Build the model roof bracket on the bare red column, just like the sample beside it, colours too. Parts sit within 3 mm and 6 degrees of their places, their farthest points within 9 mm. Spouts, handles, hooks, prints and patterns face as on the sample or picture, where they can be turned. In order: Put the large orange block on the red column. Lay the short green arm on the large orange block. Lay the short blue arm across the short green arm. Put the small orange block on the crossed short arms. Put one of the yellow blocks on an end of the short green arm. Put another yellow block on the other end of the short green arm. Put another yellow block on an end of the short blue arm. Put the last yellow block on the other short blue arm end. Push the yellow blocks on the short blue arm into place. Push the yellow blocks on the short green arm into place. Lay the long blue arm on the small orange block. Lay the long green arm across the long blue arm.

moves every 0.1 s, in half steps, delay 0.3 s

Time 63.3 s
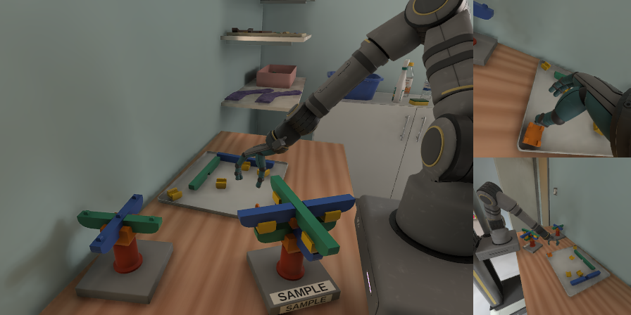C525 R512597417483595475418500558052t513507605i518572605m503572605e594497397

R522520509
R510510506498494501500
hold
hold
hold
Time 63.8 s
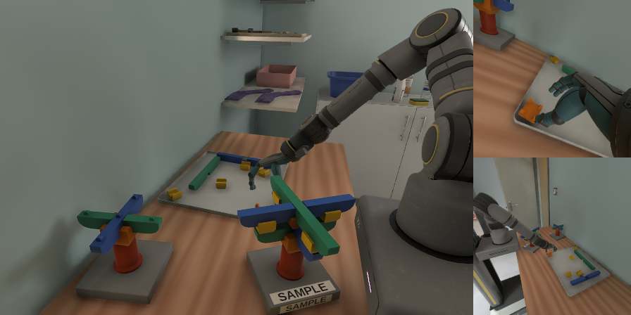C525 R520604420484594469410500544052t513507605i518572605m503572605e601505402

hold
hold
hold
hold
R497498499
R496500497
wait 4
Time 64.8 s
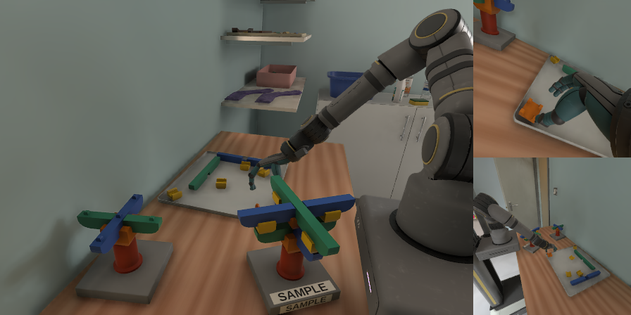C525 R520604420485594469410500544052t513507605i518572605m503572605e600505402

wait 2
R495524489
R489548478
R487562473500502500500
R489556478
R493546486
R495538494
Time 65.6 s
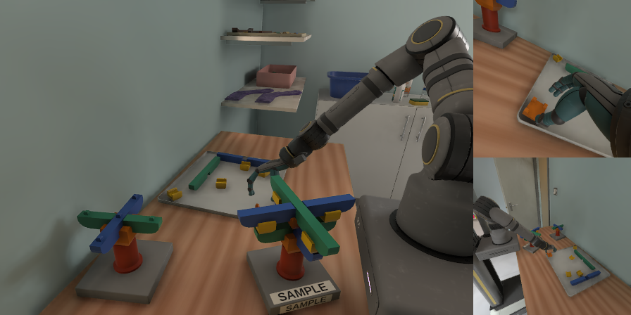C525 R518611417484594469410500544052t513507605i518572605m503572605e601511405

R491526500
R487514504t500501500i500498500m500497500
R487508504t500504500i500496500m500495500
R489510505t500499500i500496500
Rt500499500i500495500m500495500
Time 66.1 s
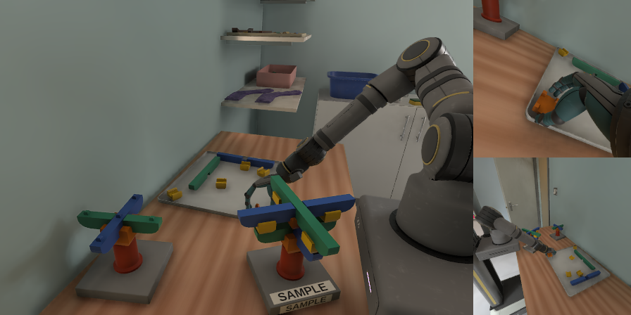C525 R516619416484594469411500545053t513506605i518571605m503571605e600518409

R495508503i500495500m500495500
Rt499500500i500495500m500495500
Ri500495500m500495500
Ri500494500m500495500
Ri500494500m500495500
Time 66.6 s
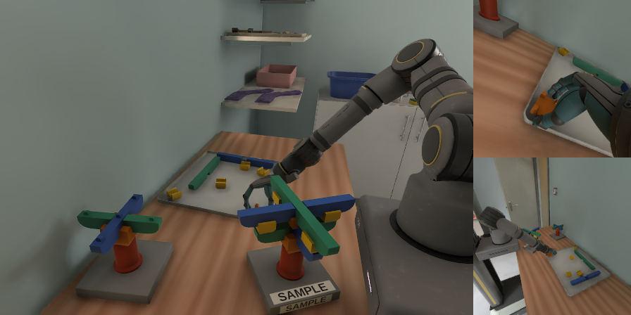C525 R515619417485594469411500545049t514502605i518564606m503563605e598519409

Ri500494500m500495500
Ri500494500m500495500
Ri500494500m500495500
Ri500494500m500495500
Ri500494500m500495500
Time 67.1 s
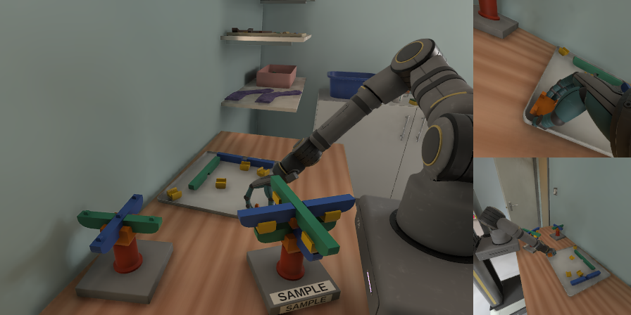C525 R515619417485594469411501545041t514501604i518556606m503556605e598518409

R499502498i500497500m500495500
R497496499t498503500i500497499m500499499
R497488499t499513500i500493497m500498498
R496482502t500523499i499487495m501495497
R496478502500500500500t501522499i499489496
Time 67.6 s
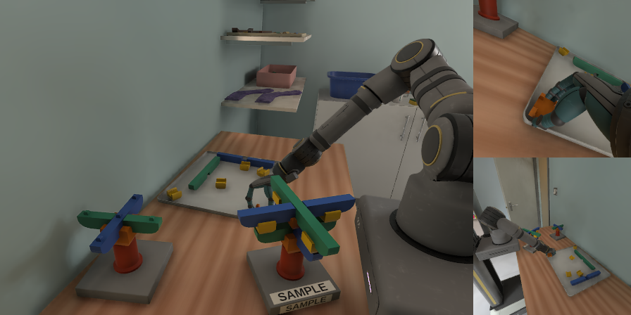C525 R515619417485594469411500545037t514501604i518550606m503551606e598518409

R498484501i499488496m500494498
hold
hold
Rt502520499i499487495
hold
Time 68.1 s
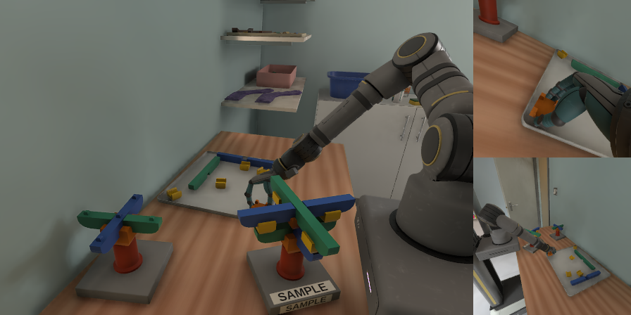C525 R515616417485594469411500545035t513503604i518550606m503551605e598515408

hold
hold
R489504505
R478510511
R475516512
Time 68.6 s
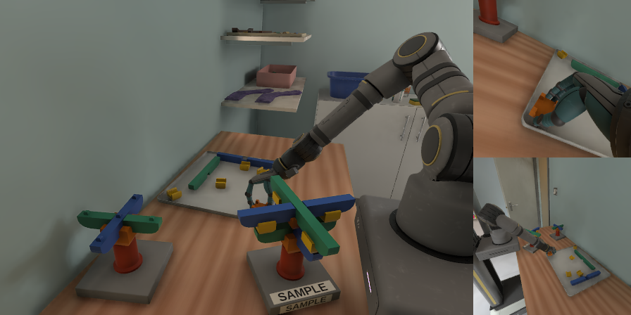C525 R515616417485594469411500545034t514503605i517550606m503551605e598515408

R480518510
R487512506
R495506503t500515500i500490497m501496499
Rt500505500i500497499m500499499
Rt500499500i500501500m500501500
